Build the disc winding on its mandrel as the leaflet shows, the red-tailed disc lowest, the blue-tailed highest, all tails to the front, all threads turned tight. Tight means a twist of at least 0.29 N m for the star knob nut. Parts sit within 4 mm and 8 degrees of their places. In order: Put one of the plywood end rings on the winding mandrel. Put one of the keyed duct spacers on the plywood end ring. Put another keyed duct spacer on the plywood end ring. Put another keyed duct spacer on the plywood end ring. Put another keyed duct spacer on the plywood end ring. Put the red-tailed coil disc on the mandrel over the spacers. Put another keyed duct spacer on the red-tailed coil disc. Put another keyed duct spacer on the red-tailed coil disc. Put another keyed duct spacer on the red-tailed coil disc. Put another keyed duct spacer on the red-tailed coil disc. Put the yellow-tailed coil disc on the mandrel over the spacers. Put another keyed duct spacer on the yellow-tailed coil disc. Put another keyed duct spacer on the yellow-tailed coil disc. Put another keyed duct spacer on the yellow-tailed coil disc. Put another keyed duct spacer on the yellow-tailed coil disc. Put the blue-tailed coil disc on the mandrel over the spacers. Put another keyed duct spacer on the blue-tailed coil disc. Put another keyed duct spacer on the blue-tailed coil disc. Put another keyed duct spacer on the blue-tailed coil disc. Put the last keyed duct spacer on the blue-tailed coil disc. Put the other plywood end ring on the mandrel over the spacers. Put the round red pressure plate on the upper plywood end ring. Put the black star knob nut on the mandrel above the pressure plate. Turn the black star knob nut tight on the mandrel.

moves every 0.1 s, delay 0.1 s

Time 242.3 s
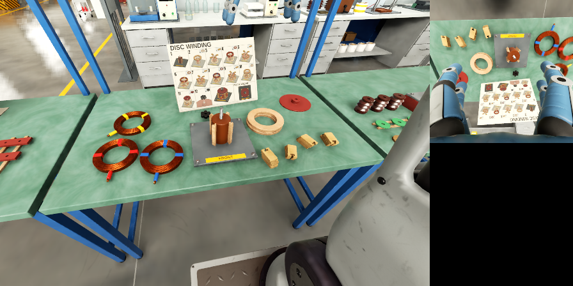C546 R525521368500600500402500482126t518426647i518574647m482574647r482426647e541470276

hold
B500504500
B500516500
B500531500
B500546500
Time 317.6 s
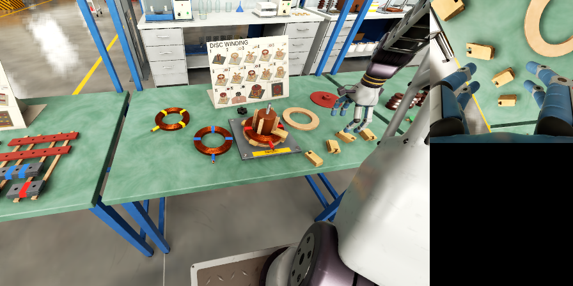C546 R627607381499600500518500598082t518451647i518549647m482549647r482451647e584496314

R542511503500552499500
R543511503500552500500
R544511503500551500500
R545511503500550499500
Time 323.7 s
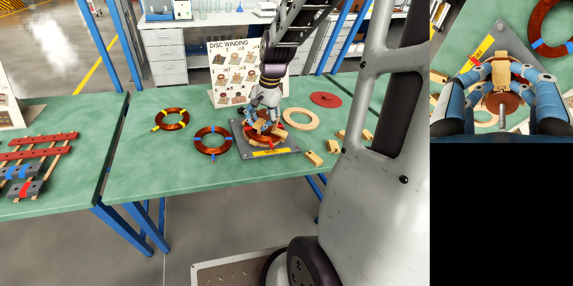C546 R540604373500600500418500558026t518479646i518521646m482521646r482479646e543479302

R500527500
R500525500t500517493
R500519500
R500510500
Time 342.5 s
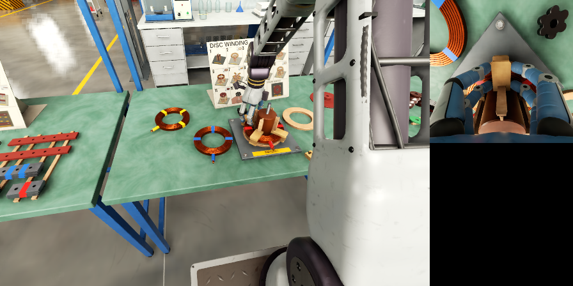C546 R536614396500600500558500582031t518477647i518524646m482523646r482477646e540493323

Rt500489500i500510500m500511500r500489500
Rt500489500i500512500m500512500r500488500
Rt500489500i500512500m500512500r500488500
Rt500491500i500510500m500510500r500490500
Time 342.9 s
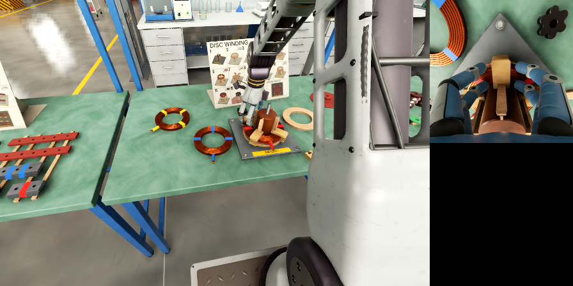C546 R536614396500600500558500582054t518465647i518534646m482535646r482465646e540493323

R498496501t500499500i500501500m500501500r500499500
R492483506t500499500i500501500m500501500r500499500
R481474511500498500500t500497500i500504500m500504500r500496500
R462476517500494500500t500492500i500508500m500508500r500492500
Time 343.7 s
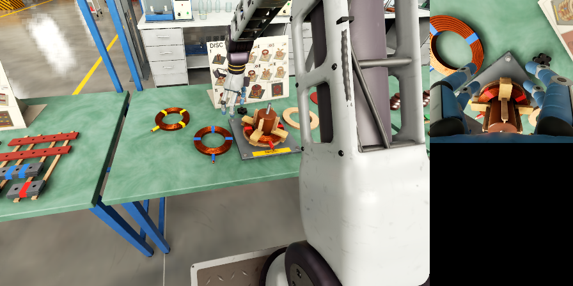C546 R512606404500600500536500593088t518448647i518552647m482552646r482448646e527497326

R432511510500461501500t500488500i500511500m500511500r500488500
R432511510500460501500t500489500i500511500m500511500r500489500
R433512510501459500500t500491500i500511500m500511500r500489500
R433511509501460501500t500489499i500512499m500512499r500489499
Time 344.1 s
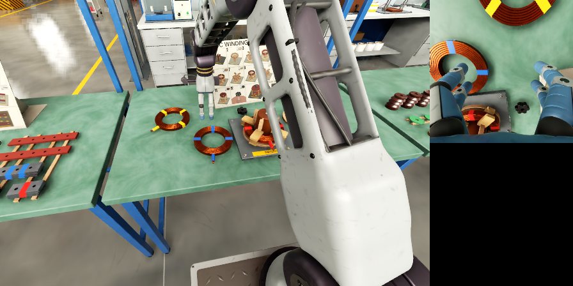C546 R484610408500600500481500598117t518433647i518566647m482566647r482434646e513507331

R435510509500463501500t500491498i500511497m500511497r500489497
R441510509500468501500t500487495i500511495m500511495r500489495
R450510507500474500500t500488493i500511493m500511493r500489493
R462511505501481500500t500488492i500512492m500512492r500488492
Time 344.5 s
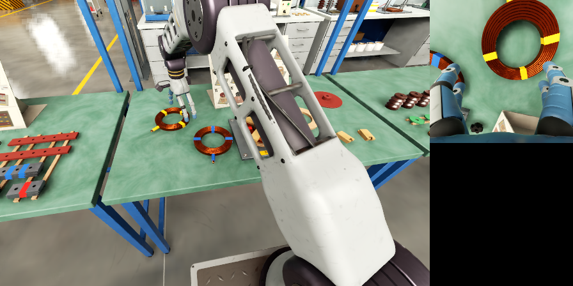C546 R458614411500600500436500577126t518420644i518580643m482580643r482420643e499520335

R475511504501487501500t500488491i500512492m500512492r500488492
R488507502500494501500t500489491i500513492m500513492r500487492
Rt500489491i500513492m500513492r500487492
Rt500492493i500510493m500510493r500490493
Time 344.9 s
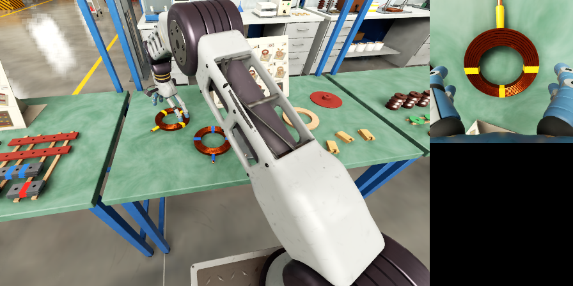C546 R449618413500600500424500565126t518405633i518594634m482594634r482406634e496526336

hold
Rr500497498
R500504501
R501517502
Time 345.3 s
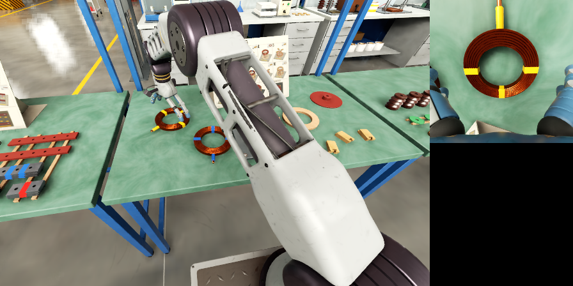C546 R449618413499600500425500566126t518399627i518601629m482600630r482399629e496526336

R502528502
R502529501
R501522500
R501512500
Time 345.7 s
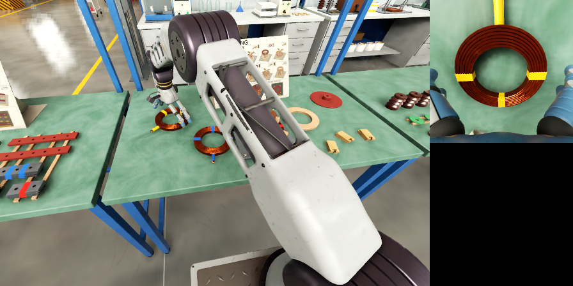C546 R450628413499600500425500566126t518399627i518601629m482600630r482397628e495531338

hold
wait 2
Rt500503502i500497502m500497502r500503502
Rt500506505i500493504m500493504r500507504
Rt500509507i500490506m500490506r500511506
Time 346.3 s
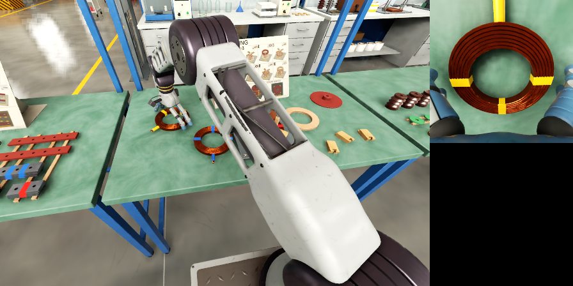C546 R450630413499600500425500566126t518400628i518600630m482599631r482399630e495531339

Rt500511508i500489507m500488507r500511507
Rt500511509i500489508m500488508r500511508
Rt500511509i500489508m500489508r500511508
Rt500510507i500488507m500490507r500512508
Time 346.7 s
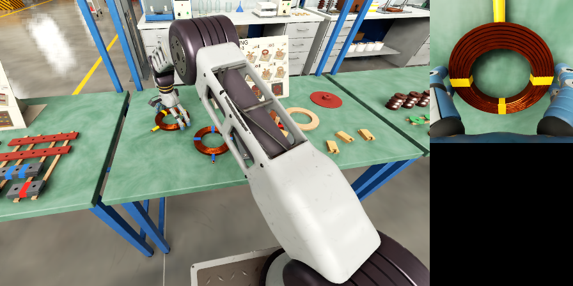C546 R450630413499600500425500566126t518413638i518588638m482586639r482412638e495531339

Rt500511506i500495503m500501499
Rt500509503i500485506m500485506r500515506
Rt500522507i500463510m500462510r500537510
Rt500536508i500440509m500440509r500558508
Rt500537509i500439508m500440508r500560508
hold
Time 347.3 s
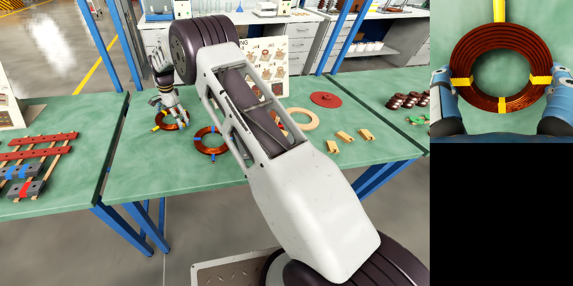C546 R450629413499600500425500566126t519418641i518582641m482582641r482418641e495531339

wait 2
Rr500558508
hold
R500500500
R503495499
R508488498501499500500
R516480496501497500500
R523473494501495500500
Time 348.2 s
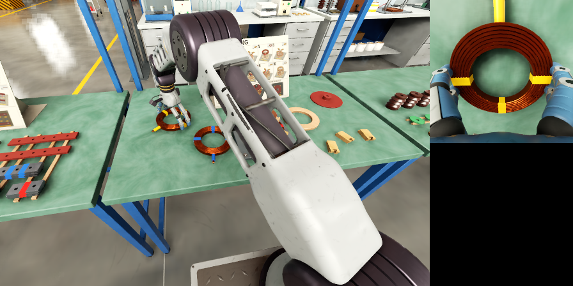C546 R453627412500600500423499564126t519418641i518582641m482582641r482418641e497527337

R532467492500493500500
R538466489500491500500
R543466489500490500500
R545469488499490500500
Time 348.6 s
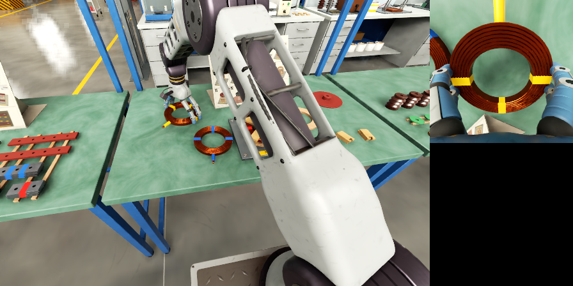C546 R468616408499600501416499555126t519418641i518582641m482582641r482418641e506512332

R546469488499489500500
R546468487500488500500
R545468487500488499500
R545469488500488499500
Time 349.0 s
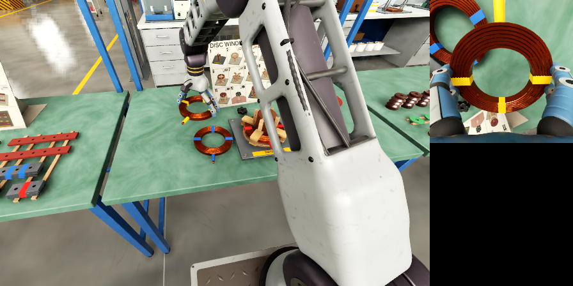C546 R487605403499600501408499540126t519418641i518582641m482582641r482418641e518499325

R545470488499488499500
R546469487499488500500
R546469487499487500500t499537509i501440508m501441508r501557508
R546469488500487499500
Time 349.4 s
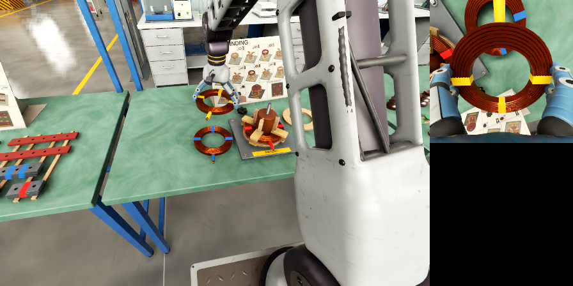C546 R506594398499600501403499522126t519418641i518582641m482582641r482418641e528489316

R546471488500488499500
R547473487500488499500
R549480486499488500500
R550488486500489500500t498537508i501440507m501440507r501557508
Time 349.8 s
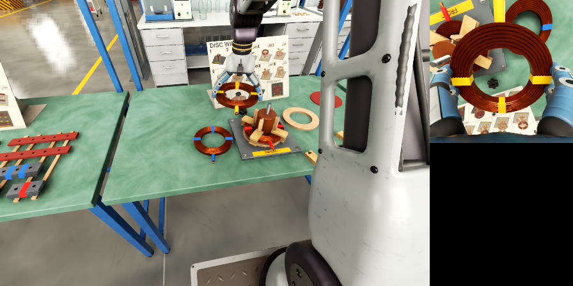C546 R525585393499600501400499504126t519418641i518582641m482582641r482418641e537482308

R551498486500489499500
R548506487500490499500
R539518489499491499500
R529526492500492500500i501440507m501440507r501557508
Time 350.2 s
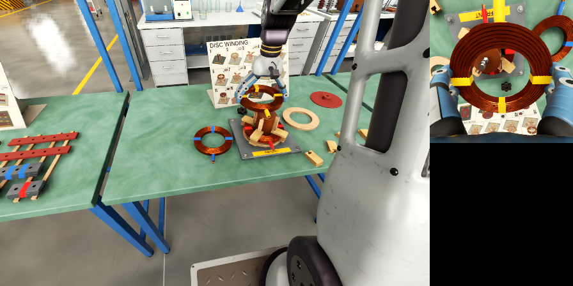C546 R544588388499600501401499490126t519418641i518582641m482582641r482418641e544481305

R518528495500493500500i501441507m501440507r501557508
R511520497500495499500i501441507m501440507r501557508
R504509498i501441507m501440507r501557508
Ri501441507m501440507r501557508
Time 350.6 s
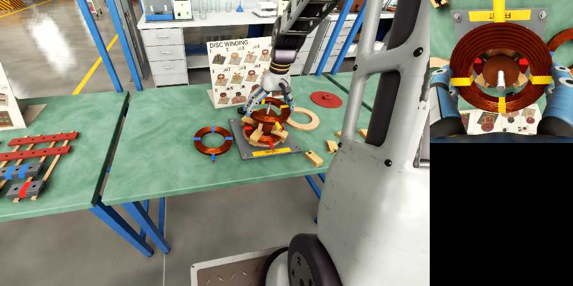C546 R550599386499600501402500482126t519418641i518582641m482582641r482418641e547483309

R500495500i501441507m501440507r501557508
Ri501441507m501440507r501557508
Ri501441507m501440507r501557508
Ri501441507m501440507r501557508
R499497500i501441507m501440507r501557508
R499499499i501441507m501440507r501557508
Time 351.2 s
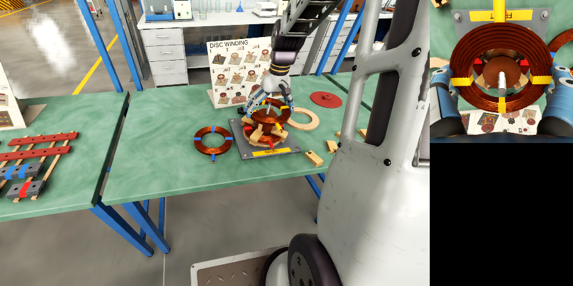C546 R550599386500600501402500482126t519418641i518582641m482582641r482418641e547483309

R500501499500501500500i501441507m501440507r501557508
R500502499i501441507m501440507r501557508
R500506500i501441507m501440507r501557508
R500511500i501441507m501440507r501556508
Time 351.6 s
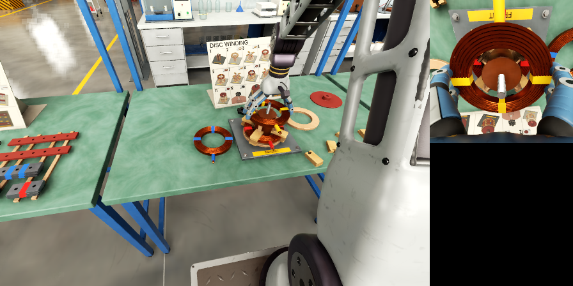C546 R550602386500600501401500483126t519418641i518582641m482582641r482418641e547483310

R500516500i501441507m501440507r501556508
R500518499i501441507m501440507r501556508
R500515499i501441507m501440507r501556508
R500511499i501441507m501440507r501556508
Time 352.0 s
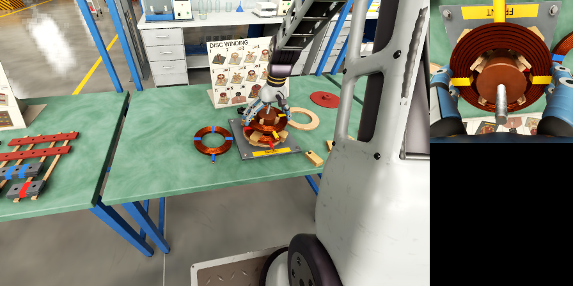C546 R550610386500600501401500483126t519418641i518582641m482582641r482418641e547486314

R500504500i501441507m501440507r501556508
Ri501441507m501440507r501556508
Ri501441507m501440507r501556508
Ri501441507m501440507r501556508
R500500499t499533509i501447509m501445509r501551509
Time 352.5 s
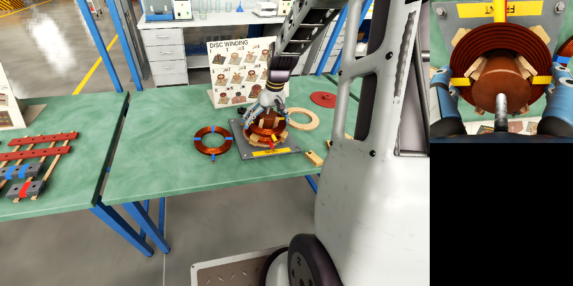C546 R550612386500600501401500483126t519418641i518582641m482582641r482418641e547487316

Rt499515505i501476508m501476508r501522508
R500499500t500500499i500500501m500500501r500500501
Ri500501500m500501500r500499500
Rt500499500
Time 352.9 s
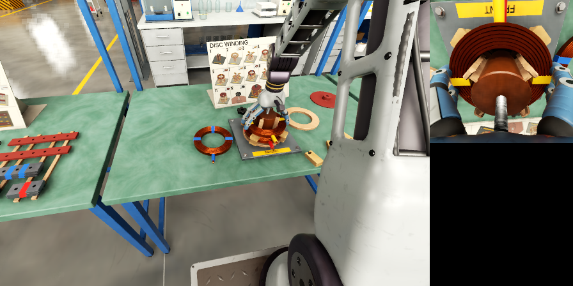C546 R550613387500600501401500483126t519417640i518583641m482583641r482417641e547487316

R500499499t500499500i500501499m500501499r500499499
Rt500498499i500502498m500502498r500498498
R500499499t500495496i500506495m500506495r500494495
R500499500t500491493i500510493m500511493r500490493
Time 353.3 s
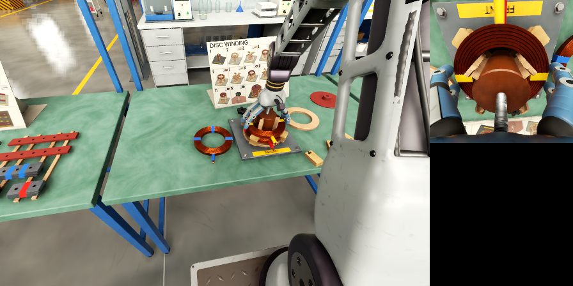C546 R550612386500600501401500483126t519415639i518584640m482584640r482415640e547487316

R500494500t500490492i500512492m500513492r500488492
R500489500t500493495i500508495r500492495
R500489500t500497498m500504498r500497498
R500494500i500501500m500499500
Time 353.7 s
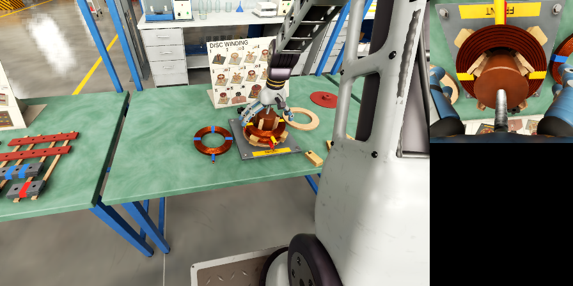C546 R550609386500600501401500483126t519405632i518595633m482597632r482404633e547486314

Rm500498501
Ri500499500
Ri500500499r500501501
R502489499t500504504i500496502m500496503r500505503
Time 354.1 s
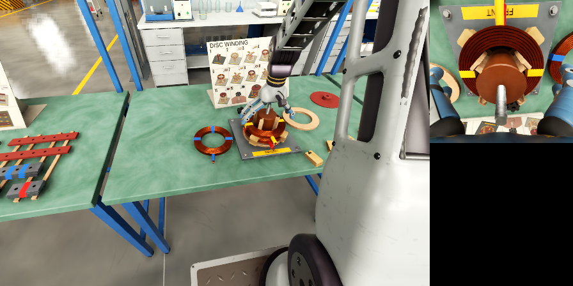C546 R550608386500600501401500483126t519405632i518595633m482595633r482405633e547486313

R504474497500499500500t500507506i500494504m500492505r500508505
R513460490500497500500t500510508i500491506m500489507r500511507
R524455483500495500500t500511508i500489508m500490507r500511508
R536467474499494500500t500511508i500488508m500490507r500511508
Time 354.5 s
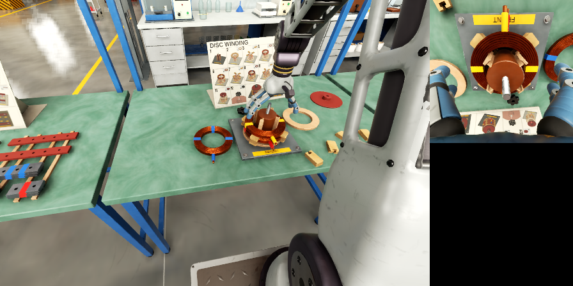C546 R555594383500600501402500479126t519415640i518587639m482586639r482415640e548480304

R542489469499493500500t500511507i500488508m500489507r500511507
R544513467499492500500t500511504i500488505m500488505r500512504
R544527467500492500500t500510502i500488503m500488503r500512502
R542537469499492500500t500507500i500488501m500489501r500511501
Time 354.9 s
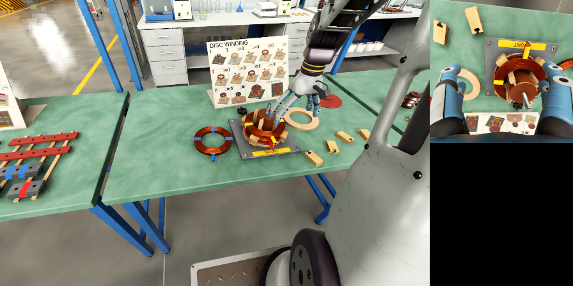C546 R572596370499600501405499469126t519429647i518572646m482572646r482429646e555477296

R540540469499493500500t500503500i500490500m500491500r500510500
R536539473500494500500t500502500i500490500m500491500r500510500
R531536476500495499500t500504500i500490500m500490500r500511500
R522531483500496499500t500507500i500489500m500489500r500511500
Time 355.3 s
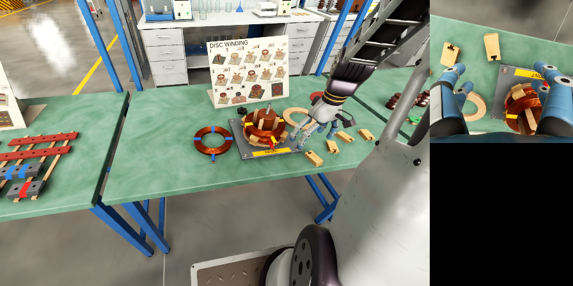C546 R587612359498600500408499461110t519433647i518559647m482560646r482442647e564480300

R515526488500497499500t500509500i500495500m500489500r500505500
R509516493500498499500t500510500i500495500m500494500r500505500
Rt500510500i500496500m500496500r500503500
Rt500508500i500498500r500501500
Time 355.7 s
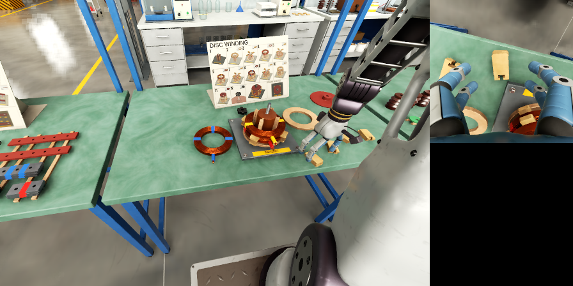C546 R592619355499600500409499458090t519445647i518552646m482551646r482449647e567482303

R500500500500500500500t500508501i500482500m500482500r500518500
R500500500t500498500i500498500m500499500r500501500
Rt500499500r500499500
Rt500498499i500499500m500499500r500501500
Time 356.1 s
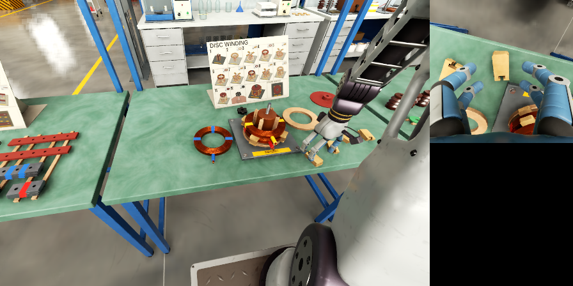C546 R592619355499600500409499458081t519448647i518545647m482545647r482455647e567482303

R500506499500499500500t500504500i500493500m500492500r500508500
R501515497500497500500t500507500i500488500m500488500r500512500
R502519497500497500500t500509500i500488500m500488500r500511500
R501516498500498500500t500511500i500488500m500489500r500511500
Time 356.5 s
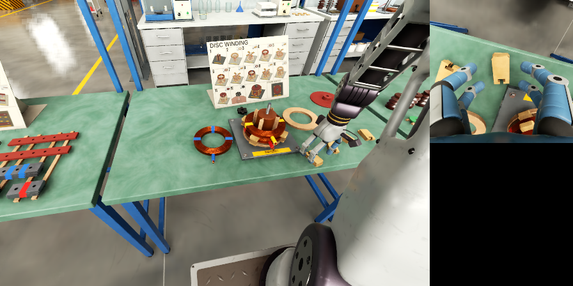C546 R592624354499600500411499455065t519455647i518536647m482536647r482464647e569484306

R500510500t500510500i500488500m500488500r500511500
R499505500t500511500i500488500m500488500r500512500
R500502500t500511500i500489500m500489500r500512500
R500500500t500511500i500495500m500495500r500506500
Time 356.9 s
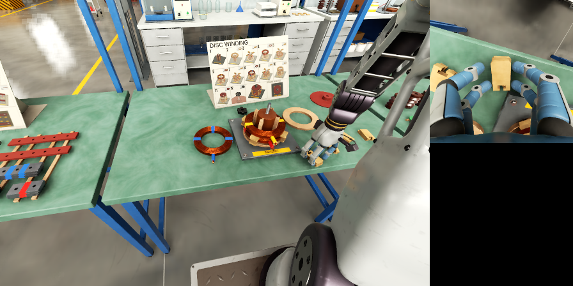C546 R592627354499600500411499454038t519468647i518523647m482522647r482476647e570486308

Rt500511500i500496500m500499500r500501500
Rt500505500i500498500m500498500r500503499
Rt500502499i500493498m500492498r500509498
Rt500503498i500489496m500488496r500513496
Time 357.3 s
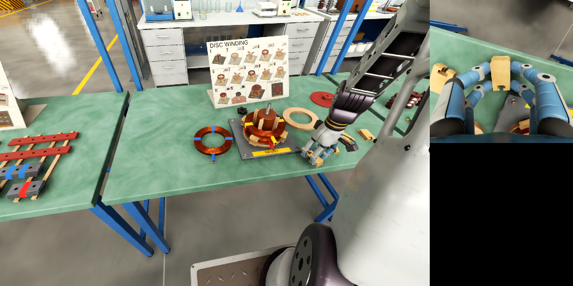C546 R592627354499600500411499454029t519476647i518521647m482522647r482477647e570486308

Rm500489496r500512496
Ri500491497m500490497
R500499500t500505498i500491497m500489497r500513496
R498492501t500511496i500483494m500481493r500522492
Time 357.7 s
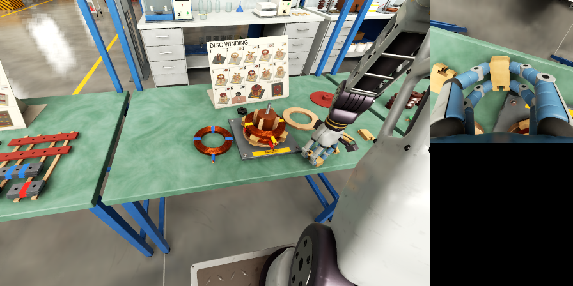C546 R592627354499600500411499454028t519475646i518519646m482521647r482477647e570486308

R494483504500498500500t500517494i500475490m500474489r500529488
R486473511500494500500i500475489m500473488r500530487
R478467518500490500500i500475489
R470463524500486500500
